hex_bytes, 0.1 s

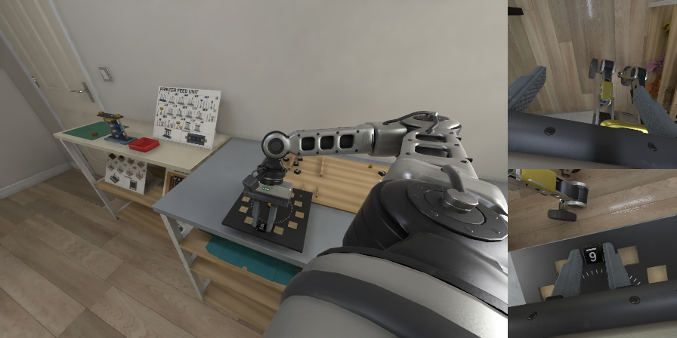R 23 368 284, -13 94 -32, -93 0 37, 28. L -425 108 -88, 0 100 0, 66 0 75, 110. Base. Head -49 34. Camera 425, 0 57 82, 100 0 0

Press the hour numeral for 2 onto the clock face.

81D80478F7F47F87EDBF3800800800800800800000800800800800800
